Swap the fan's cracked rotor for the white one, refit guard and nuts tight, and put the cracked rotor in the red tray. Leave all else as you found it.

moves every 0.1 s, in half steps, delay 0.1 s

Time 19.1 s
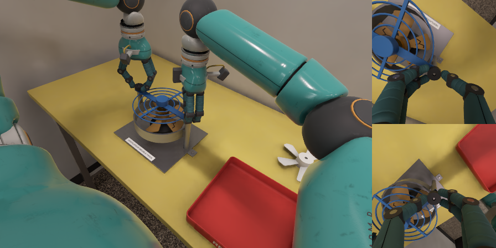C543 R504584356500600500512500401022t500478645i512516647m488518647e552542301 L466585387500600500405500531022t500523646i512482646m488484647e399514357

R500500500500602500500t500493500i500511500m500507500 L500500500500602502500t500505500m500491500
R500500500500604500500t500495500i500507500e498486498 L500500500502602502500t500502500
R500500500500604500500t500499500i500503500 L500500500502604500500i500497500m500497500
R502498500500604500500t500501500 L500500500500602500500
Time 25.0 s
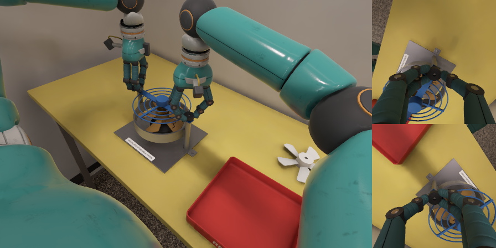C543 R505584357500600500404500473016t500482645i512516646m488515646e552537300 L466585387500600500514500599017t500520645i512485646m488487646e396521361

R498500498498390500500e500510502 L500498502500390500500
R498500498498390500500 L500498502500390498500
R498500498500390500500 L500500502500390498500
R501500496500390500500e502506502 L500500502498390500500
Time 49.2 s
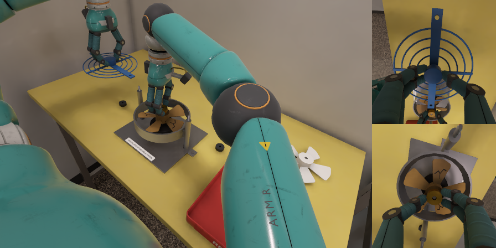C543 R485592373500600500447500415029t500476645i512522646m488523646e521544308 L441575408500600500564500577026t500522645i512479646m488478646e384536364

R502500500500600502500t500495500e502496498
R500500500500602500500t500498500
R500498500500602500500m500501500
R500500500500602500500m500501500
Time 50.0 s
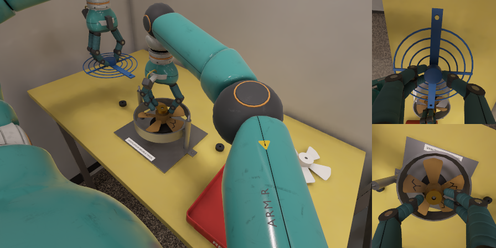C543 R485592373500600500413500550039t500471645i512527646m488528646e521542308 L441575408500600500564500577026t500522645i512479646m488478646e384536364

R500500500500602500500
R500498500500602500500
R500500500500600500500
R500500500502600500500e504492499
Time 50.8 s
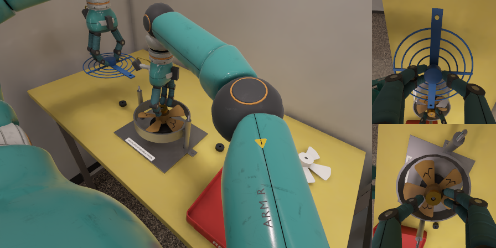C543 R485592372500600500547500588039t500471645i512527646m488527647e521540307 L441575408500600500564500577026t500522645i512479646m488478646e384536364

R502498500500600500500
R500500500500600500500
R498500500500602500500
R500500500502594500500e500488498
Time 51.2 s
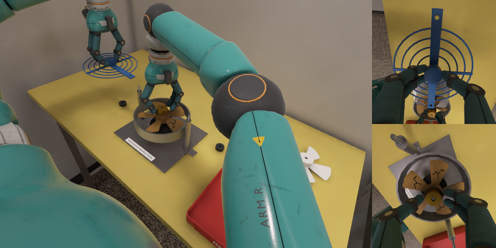C543 R485592373500600500595500531039t500471645i512527646m488527647e520539307 L441575408500600500564500577026t500522645i512479646m488478646e384536364

R500500500502558500500
R500498498500520500500
hold
R500500500
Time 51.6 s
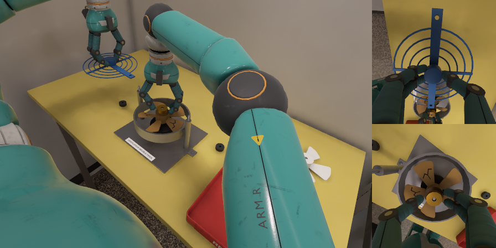C543 R485592372500600500600500496039t500471645i512527646m488527647e520538307 L441575408500600500564500577026t500522645i512479646m488478646e384536364

Rt500504500i500497500m500495500
Ri500496500
Rt500504500i500496500m500495500
Rt500504501i500496501m500494500
Rt500504501i500496501m500495500
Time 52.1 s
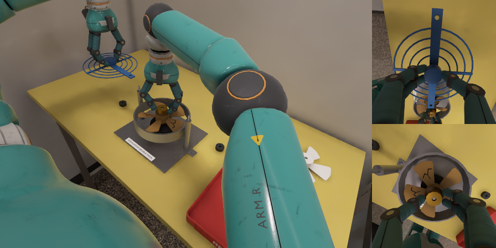C543 R485592373500600500600500496031t500475645i512523646m488522647e520538307 L441575408500600500564500577026t500522645i512479646m488478646e384536364

Rt500505500i500495500m500494500
Rt500503500i500494500m500500499
Rt500501499i500494499m500500499
Ri500494499
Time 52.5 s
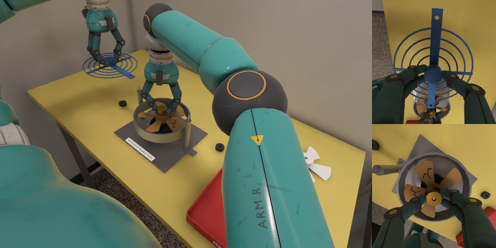C543 R485592372500600500600500496025t500478646i512518647m488521647e520538307 L441575408500600500564500577026t500522645i512479646m488478646e384536364

Rt500506498i500497499m500494499
Rt500514495i500492497m500488497
Rt500515495i500492497
R500500500500494500500t500516494i500490496m500488496
R500500500500466500500t500516494i500489496m500487496
R500500500500432500500t500516494
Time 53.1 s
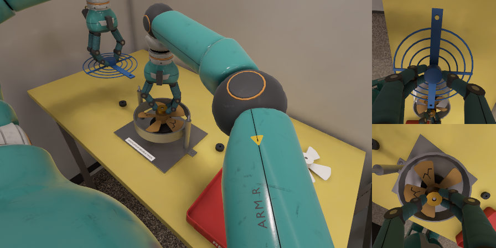C543 R485592373500600500600500498022t500479645i512517647m488519647e520538307 L441575408500600500564500577026t500522645i512479646m488478646e384536364

R500500500500408500500t500517494
R500500500500396500500i500489496
R502500500500392500500i500488495m500486495e502502500
R502500500500390500500t500518493
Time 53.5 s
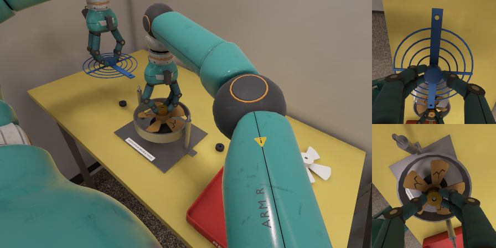C543 R485592372500600500575500566021t500480645i512517646m488519647e521540307 L441575408500600500564500577026t500522645i512479646m488478646e384537364

R502500500500390500500t500519492i500487495m500485495
R502500500500390500500t500521491i500486494m500484494
R502500502500388500500t500522491m500483494e498502500
R502498502500390500500
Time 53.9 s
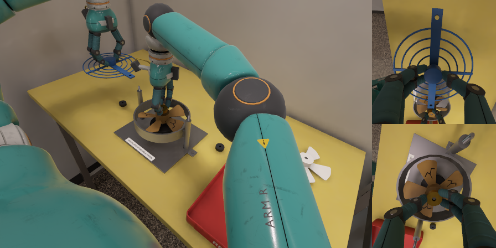C543 R485592372500600500502500600021t500479645i512516646m488518646e521541307 L441575408500600500564500577026t500522645i512479646m488478646e384537364

R502498502500390500500m500484494
R502500502500390500500
R502500502500390500500e500500498
R502498502502390500500
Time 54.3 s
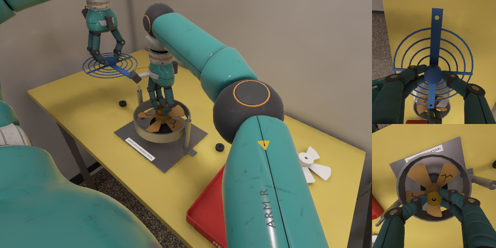C543 R485592372500600500427500568021t500479645i512516646m488518646e521542308 L441575408500600500564500577026t500522645i512479646m488478646e384537364

R501498504502390500500
R499500504500390500500
R499500504500388500500
R499500504500390500500e498500498
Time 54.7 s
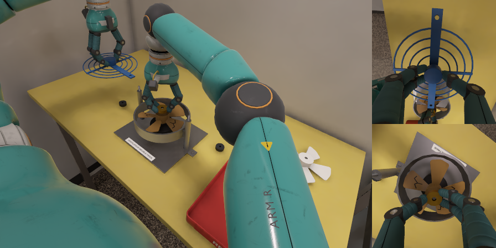C543 R485592372500600500400500492021t500480645i512516646m488518646e522543308 L441575408500600500564500577026t500522645i512479646m488478646e384537364

R499500504500390500500
R500498502500390500500
R498498502500390500500
R498500502500388500500e500502498
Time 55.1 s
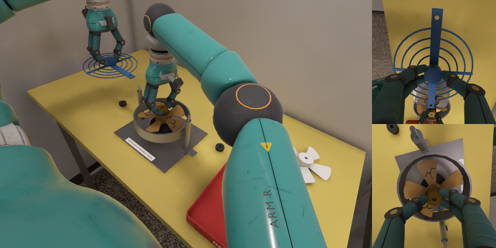C543 R485592372500600500440500420021t500480645i512517646m488519646e522544308 L441575408500600500564500577026t500522645i512479646m488478646e384537364

R498500502500390500500
R498498502500398500500
R498500502500436502500
R498500500
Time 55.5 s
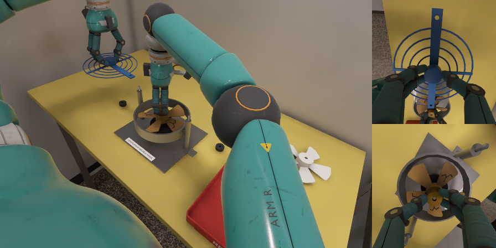C543 R485592372500600500506500400021t500480645i512517646m488519646e521544308 L441575408500600500564500577026t500522645i512479646m488478646e384536364

R498500500500496500500
hold
hold
R498500500500504500500t500516494i500488496m500487496
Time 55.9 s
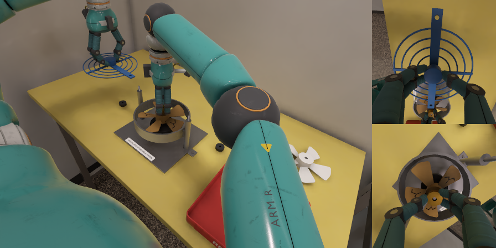C543 R485592373500600500516500401021t500480645i512517646m488519647e521545308 L441575408500600500564500577026t500522645i512479646m488478646e384536364

R498500500500508500500t500505498i500496499m500495499
R498500498500520500500t500499500i500501500m500501500
R498500498502538500500t500498500i500502500m500502500e506492501
R498500500500566500500t500497500i500503500m500503500
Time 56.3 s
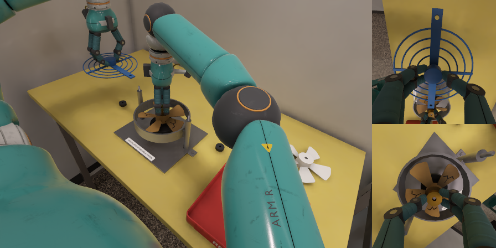C543 R485592372500600500500500400025t500478646i512519646m488521647e522544308 L441575408500600500564500577026t500522645i512479646m488478646e384537364

R500500500500592500500t500497500i500504500m500504500
R500500500500602500500t500493500i500508500m500506500
R502500500500602500500t500493500e500492498
R500500500500604500500t500496500
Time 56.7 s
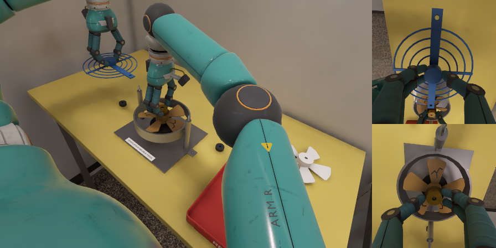C543 R485592372500600500433500425037t500472646i512525647m488526647e522543308 L441575408500600500564500577026t500522645i512479646m488478646e384537364

R500498500500606500500t500499500i500502500
R500500500500604500500t500501500
R502500500500604500500
R500500498500604500500e502494498
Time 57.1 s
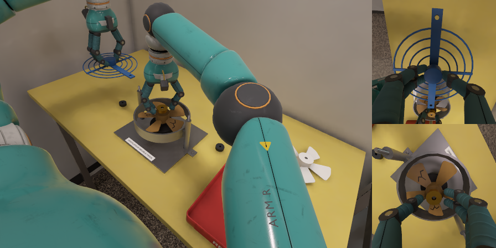C543 R485592372500600500400500495039t500471646i512527647m488527647e522543308 L441575408500600500564500577026t500522645i512479646m488478646e384537364

R500500498500604500500
R500500500500604500500
R500500500500604500500e498492498
R500500500500604500500
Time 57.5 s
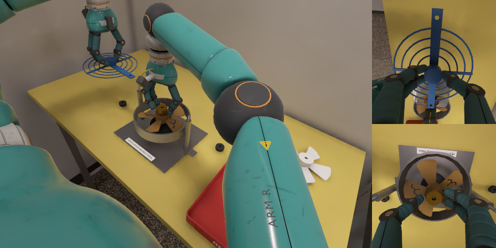C543 R485592372500600500426500568039t500471646i512527647m488527647e521542308 L441575408500600500564500577026t500522645i512479646m488478646e384537364

R500498500502604500500
R500500500500602500500
R500500500500604500500e496490497
R498500500500604500500
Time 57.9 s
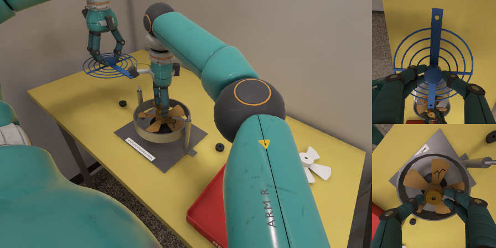C543 R485592372500600500486500599039t500471646i512527647m488527647e522541307 L441575408500600500564500577026t500522645i512479646m488478646e384537364

R500500500500604500500
R500500500500604500500
R500500500500604500500
R500500500502604500500e500488498
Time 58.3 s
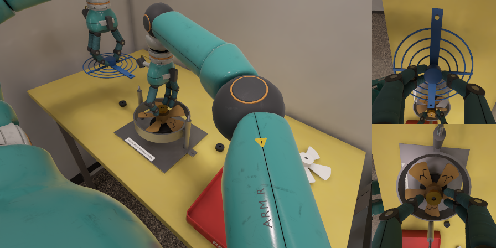C543 R485592372500600500569500573039t500471646i512527647m488527647e521540307 L441575408500600500564500577026t500522645i512479646m488478646e384536364

R500500500502604500500
R500498500500604500500
R500500500500596502500
R500500500500560500500
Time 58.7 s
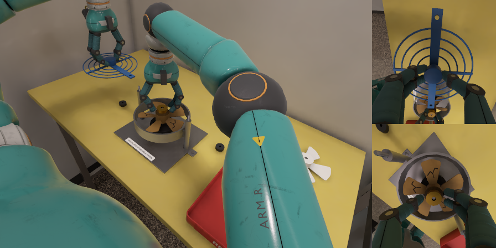C543 R485592372500600500600500505039t500471646i512527647m488527647e521539307 L441575408500600500564500577026t500522645i512479646m488478646e384537364

R500500500500522500500
hold
hold
Rt500505500i500496500m500495500
Ri500495500m500494500
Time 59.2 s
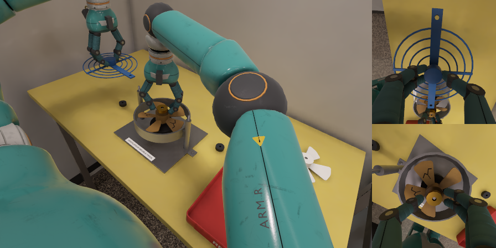C543 R485592372500600500600500495039t500471646i512527647m488527647e521539307 L441575408500600500564500577026t500522645i512479646m488478646e384537364

Rt500505500i500495500
Rt500505500i500495500m500494500
Rt500505500i500495500m500494500
Rt500505500i500495500m500494500
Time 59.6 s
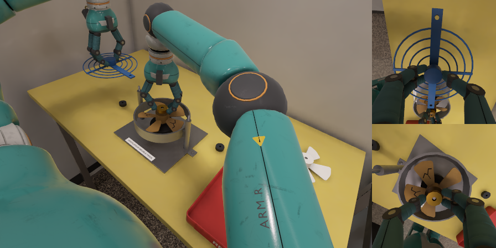C543 R485592372500600500600500495027t500477646i512521647m488521647e521539307 L441575408500600500564500577026t500522645i512479646m488478646e384537364

Rt500500499i500495500m500499499
Rt500500499i500498500
Rt500510497i500494498m500491497
Rt500518494i500490496m500485495
R500500500500494500500t500518494i500489496
